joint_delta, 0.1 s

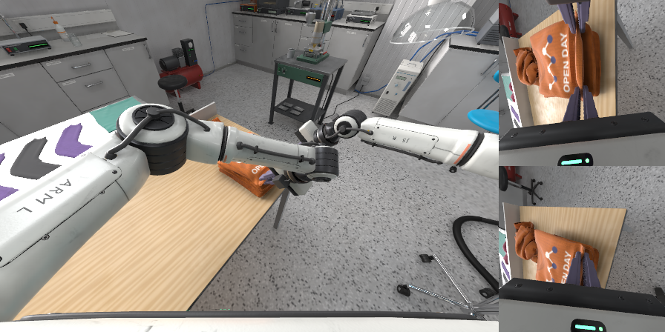R joints 81 44 -96 86 -90 43 -101, 603 -147 86, 36 43 -83, -52 -64 -56, 7. L joints 87 -16 -109 71 65 -94 53, 492 -54 86, 45 36 -81, -47 -68 -56, 7. Torso joints 382. Base. Head 0 49. Camera 148 0 548, 66 0 -75, 0 -100 0

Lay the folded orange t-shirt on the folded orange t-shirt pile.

R502502500501501504501499 L500502503501503502499497 B500500500 E501500
